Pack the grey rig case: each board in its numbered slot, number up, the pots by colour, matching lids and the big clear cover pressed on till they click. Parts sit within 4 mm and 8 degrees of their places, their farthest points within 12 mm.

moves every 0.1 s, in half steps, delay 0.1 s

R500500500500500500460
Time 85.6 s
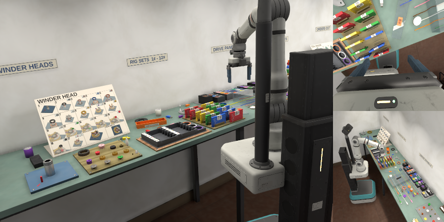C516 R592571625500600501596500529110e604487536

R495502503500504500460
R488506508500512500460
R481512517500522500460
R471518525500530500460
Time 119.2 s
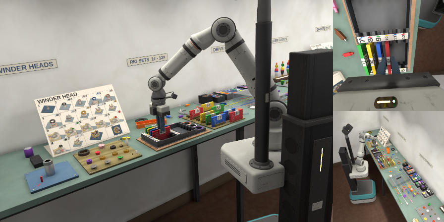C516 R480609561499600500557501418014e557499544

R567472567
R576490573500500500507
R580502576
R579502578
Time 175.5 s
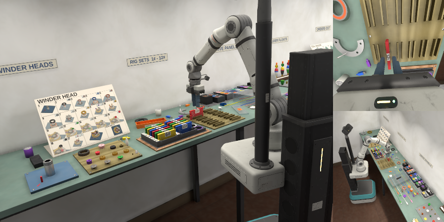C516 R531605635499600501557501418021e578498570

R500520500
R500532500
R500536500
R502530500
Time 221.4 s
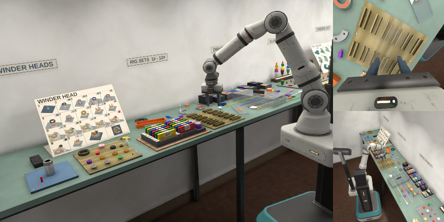C516 R556603625506598516592501461051e625497582

R560500592
R560500592498500500500
R559498590498500500500
R561500590498500502500
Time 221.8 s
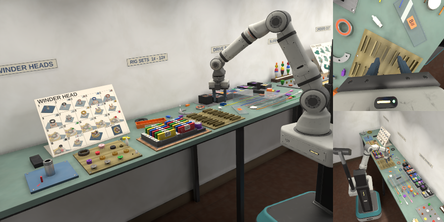C516 R569603645505599514592501460051e630497589

R560500592
R560500592498500500500
R558500592498500500500
R560500592498500502500
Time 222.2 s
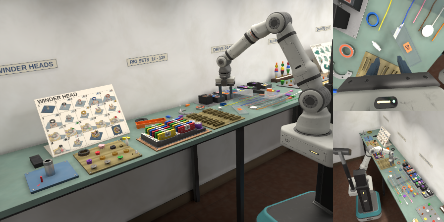C516 R582603665505599512592501460051e634498598

R560498592
R561498590498502500500
R558500592498502500500
R560502592498500502500
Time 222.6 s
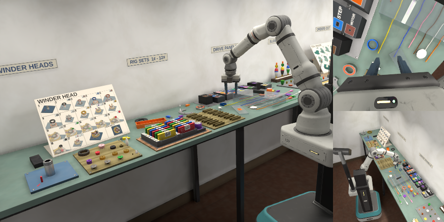C516 R595602685504599510592501460051e637502608

R563500591
R565498587
R570500584498500500500
R575500581498500502500
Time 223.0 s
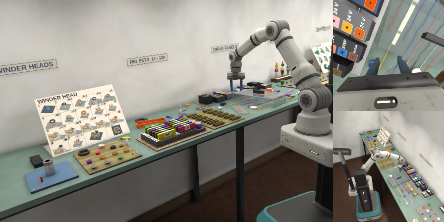C516 R608602705503600509592501460051e641508620

R577500577498500502500
R580498574
R585500569498500500500
R590500563498502502500
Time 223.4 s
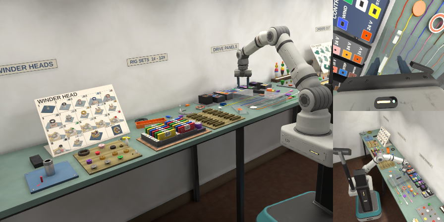C516 R625602721502600507592501460051e647516631

R595500556498502502500
R596500552498500502500
R599500547
R602502543498500500500
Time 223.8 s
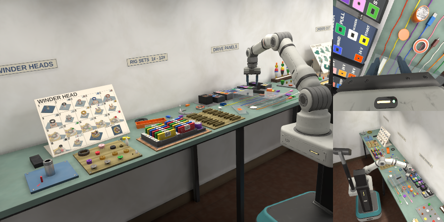C516 R645602734501600504591501459051e656524641

R603500539498500500500
R601502539498500502500
R593510537498500502500
R582520531
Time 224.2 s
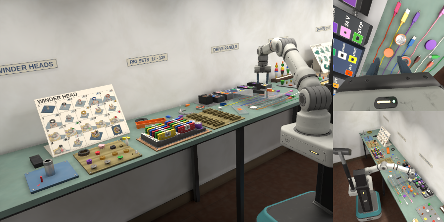C516 R667603743500600502591501459051e666534648

R551526520498500500500
R523524508
R504516503
R500504502
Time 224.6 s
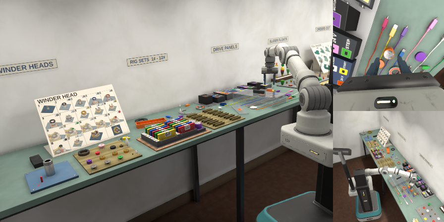C516 R679608747500600501591500459051e672545654

hold
hold
R500512500
R502522500
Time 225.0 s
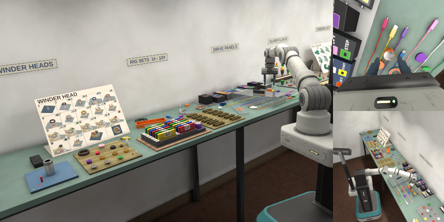C516 R679608748500600501591500459051e672545654

R502534500
R502536500
R500530500
R500520500
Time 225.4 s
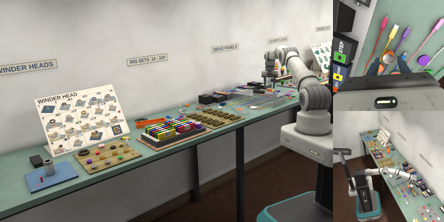C516 R680615748500600501591500459051e672546655

hold
hold
hold
R500500500500500500483
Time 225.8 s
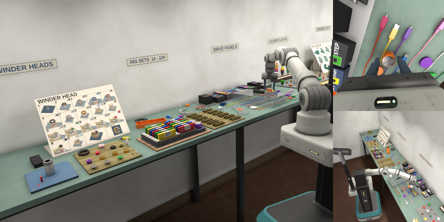C516 R680617748500600501591500459051e672547655

hold
hold
hold
hold
hold
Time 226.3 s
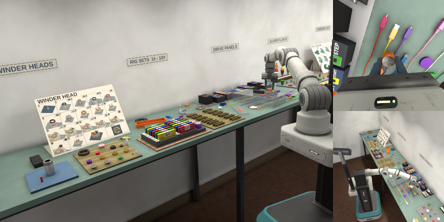C516 R680617748500600501591500459037e672547655

hold
R500498500500500500495
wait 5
R498478500
R498452500
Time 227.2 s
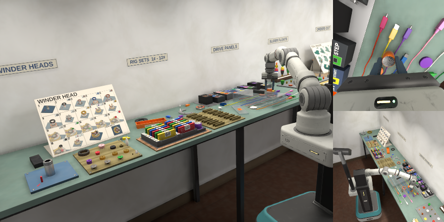C516 R680617748500600501591500459037e672547655

R496420497
R489404492
R458418472
R427446452
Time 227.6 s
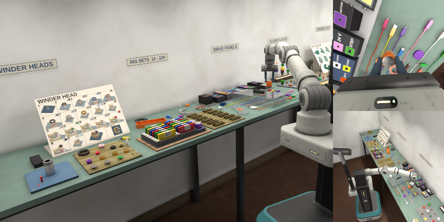C516 R678600746500600501591500459037e672544653

R410474439
R406492436500498500500
R404500436
R404500436500498500500
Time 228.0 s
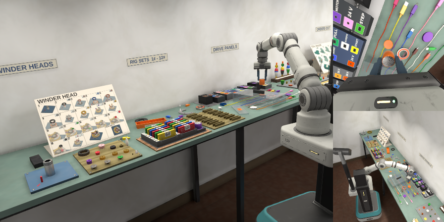C516 R659595734500600501592500460037e663525642

R404498438
R404498438498498502500
R404500438498498502500
R404500438500498500500
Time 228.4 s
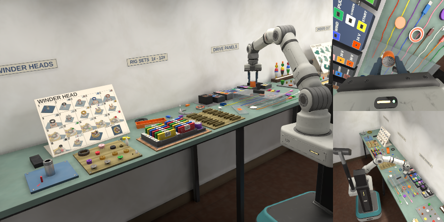C516 R638595720500600501592500461037e654514632

R402498437500498500500
R404498436
R406500436500498502500
R406500434
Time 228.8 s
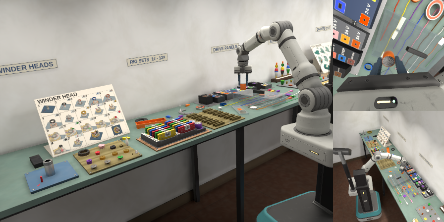C516 R617595707500600501593500462037e646508623

R406498434500498500500
R409500432498498500500
R409498428
R412498427500498502500
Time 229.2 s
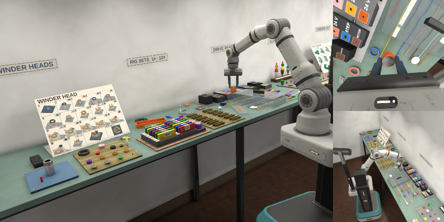C516 R597595692500600501593500464037e639505615

R414500425
R416500424500498500500
R417500422
R419500420500498500500
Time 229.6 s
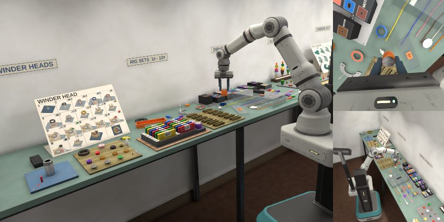C516 R579595676500600502594500465037e633503607

R421500418500496502500
R422498416
R424498415
R425500413498498500500
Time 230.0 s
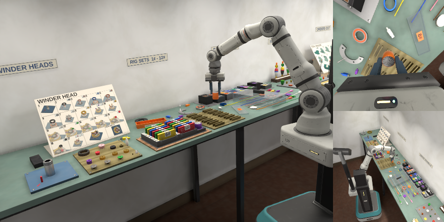C516 R561595658499600502594501466037e627502599

R425500413
R424500415
R424498415500498502500
R424500415
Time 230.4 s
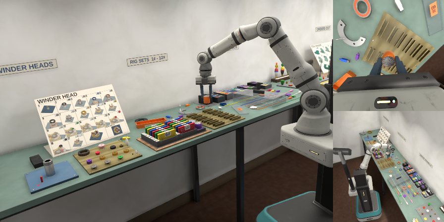C516 R545595639500600501595501467037e620502593

R424500415
R424500415500498500500
R424498415
R426502415498498500500
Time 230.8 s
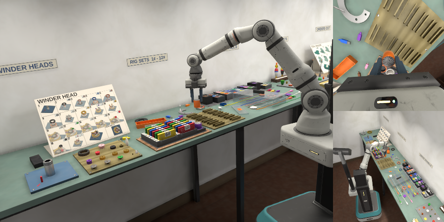C516 R529595620499600501595501469037e612505586

R427510420498498502500
R436522429500498502500
R456542451
R478556476
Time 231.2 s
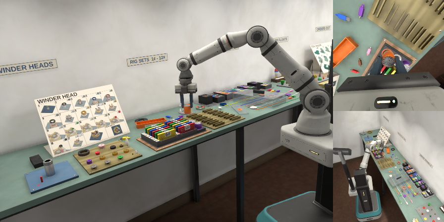C516 R514599604499600501595501470037e602511581

R493552493
R500538498
R500518500
R500506500
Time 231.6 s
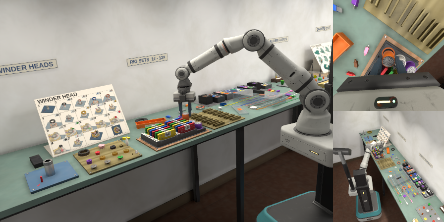C516 R513608602499600501595501470037e598515580

hold
hold
R502508502
R502516502
R500522502
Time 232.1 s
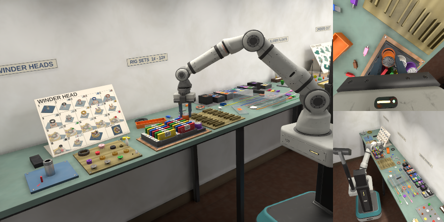C516 R513610602499600501595501470037e597515580

R500522500
R500520500
R500516500
R500510500
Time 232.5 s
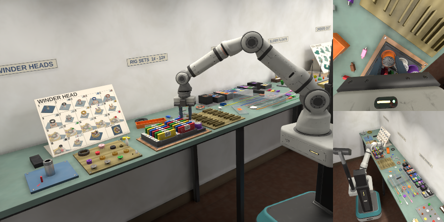C516 R513615602499600501595501470037e596517581

hold
hold
R500500500500500500510
R500500500500500500505
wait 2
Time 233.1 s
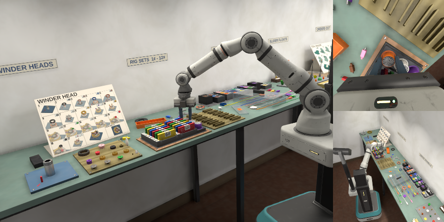C516 R513615602499600501595501470040e595517581

hold
hold
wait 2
R500480500
R504458503
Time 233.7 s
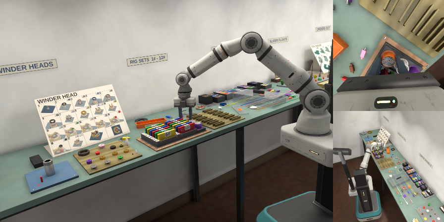C516 R513615602499600501595501470042e595517581

R523436510500498500500
R542432524500496500500
R568452537500496500500
R587482547500494500511
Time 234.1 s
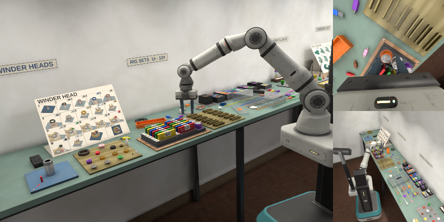C516 R517604604499600501596502471042e602511581

R596498552500494498500
R598500555500494498500
R596500554500494498500
R596500554500494500500
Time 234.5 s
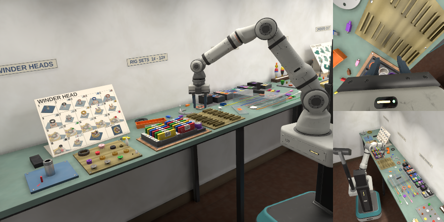C516 R536602615499600501597501476053e615502583

R596502552500494500500
R596502552500494498500
R594500552500494498500
R594500552500494498500
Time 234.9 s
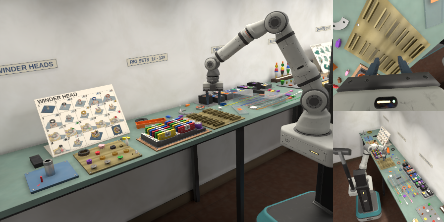C516 R557602627499600501598501480053e627497585

R596500554500494500500
R596502554500494500500
R596502552500494498500
R594500552500494498500
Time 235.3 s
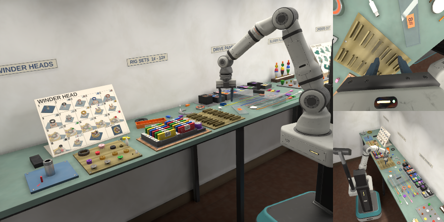C516 R578602639499600500599501484053e638493587

R594500554500494498500
R594500554500494498500
R594502554502494498500
R594504554502494500500
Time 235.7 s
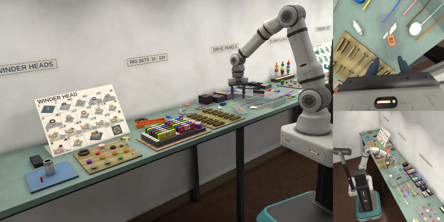C516 R598602650499600500599501489053e646492588

R594508552500494500500
R588518551500494498500
R562542538
R535564521
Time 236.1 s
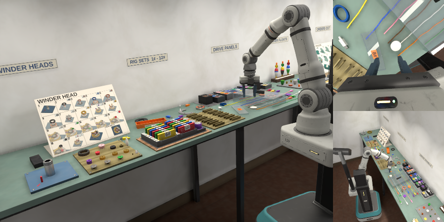C516 R618605662499600501600501494053e651492592

R515558509
R504538503
R500518500
R498506500
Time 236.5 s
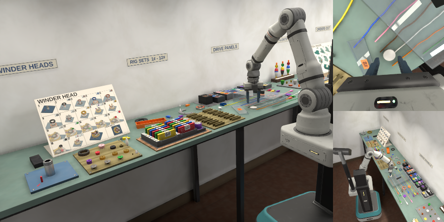C516 R623616665500600501600500494053e650495600

hold
hold
hold
R504518499500506500500
R506536499500512500500
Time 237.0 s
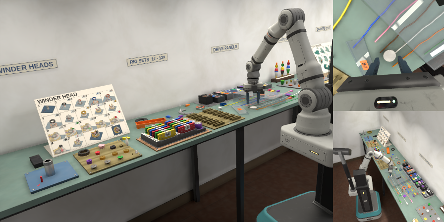C516 R623617665500600501600500494053e650495600

R504540501500510500500
R502532500
R500518498500502500500
R500506500
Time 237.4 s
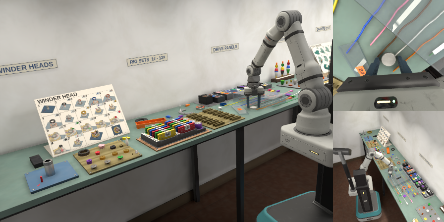C516 R624624665500600501599500488053e648497605

hold
R500498500500500500482
R500500500
hold
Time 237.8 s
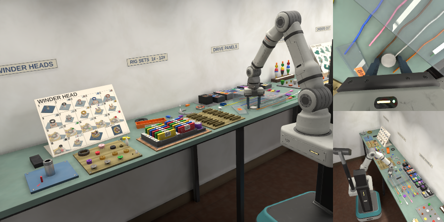C516 R624625664500600501599500487050e648497605

hold
hold
hold
hold
R500500500500500500490
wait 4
R500480500
R500456500
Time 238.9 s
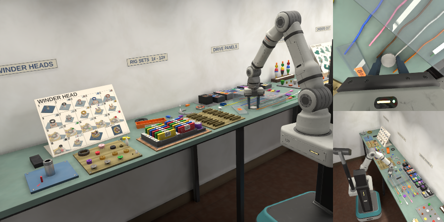C516 R624625664500600501599500487042e648498605

R498424498
R491408492
R466418475
R439442458500502500500
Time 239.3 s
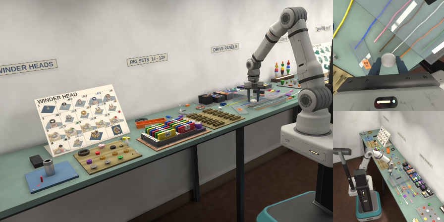C516 R623610664500600501599500487042e651493596

R421472445
R414492437500502502500
R410500437498502502500
R408502438498504500500
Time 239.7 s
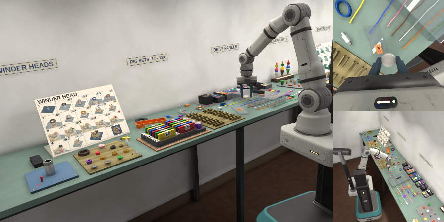C516 R608602653500600502599500486042e650491587

R408502438
R410502437500502502500
R410500437500502502500
R408500438500502502500
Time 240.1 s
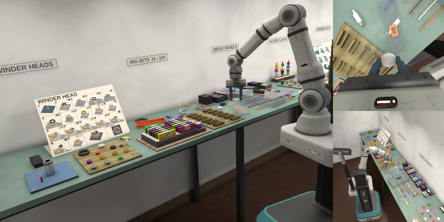C516 R588603639500600501599500484042e643491584

R408502438500502502500
R408502438500504502500
R408500438
R408502438498502500500
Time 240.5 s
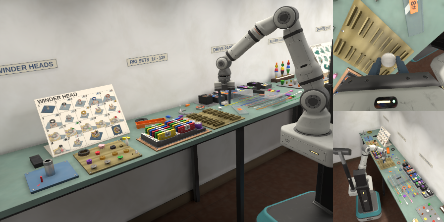C516 R568602626499600502598501482042e635493582

R410502439498502500500
R410500439500502502500
R410500439500502502500
R410500439500504502500
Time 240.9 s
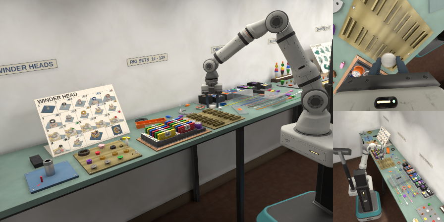C516 R549603612500600501598501480042e624497580

R408502438
R410502439
R419514444500502500500
R433526453
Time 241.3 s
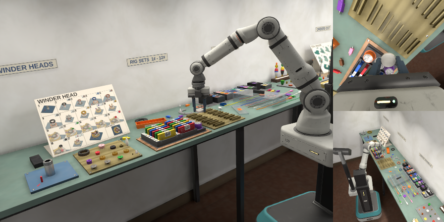C516 R529603598499600501598501479042e611503577

R458532472500502502500
R482528489
R496516499
hold
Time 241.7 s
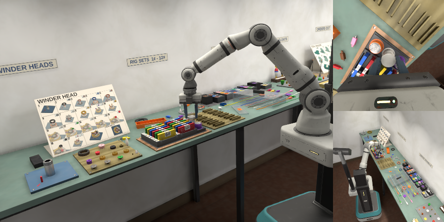C516 R520609592499600501597501477042e603509575

R502500500
hold
hold
hold
R500508500500504500500
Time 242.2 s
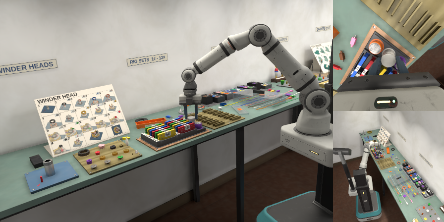C516 R520610592499600501597501477042e603510575

R502520500498506500500
R502528500498506500500
R500528500500502500500
R500526500
